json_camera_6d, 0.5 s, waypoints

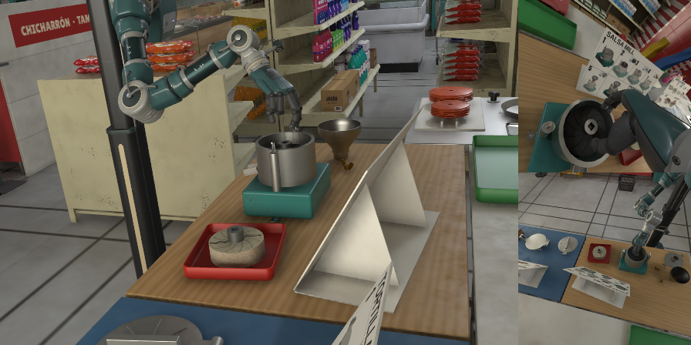R 60 -131 1358, 9 93 36, 68 21 -71, 60, tips 14 9 124, 24 84 125, 7 84 125, -10 41 64, -21 39 59. Base. Camera 588, -9 -93 -36
{"arm": {"position": [0.060, -0.131, 1.358], "rotation": [0.730, -0.306, 0.611, 0.678, 0.209, -0.705], "gripper": 0.060, "thumb": [0.014, 0.009, 0.124], "index": [0.024, 0.084, 0.125], "middle": [0.007, 0.084, 0.125], "ring": [-0.010, 0.041, 0.064], "little": [-0.021, 0.039, 0.059]}, "base": [0.000, 0.000, 0.000]}

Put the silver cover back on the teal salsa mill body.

{"arm": {"position": [0.059, -0.181, 1.418], "rotation": [0.699, -0.390, 0.600, 0.702, 0.209, -0.681], "gripper": 0.078, "thumb": [0.015, 0.000, 0.124], "index": [0.024, 0.093, 0.125], "middle": [0.007, 0.093, 0.125], "ring": [-0.010, 0.041, 0.065], "little": [-0.021, 0.039, 0.059]}, "base": [0.000, 0.000, 0.000]}
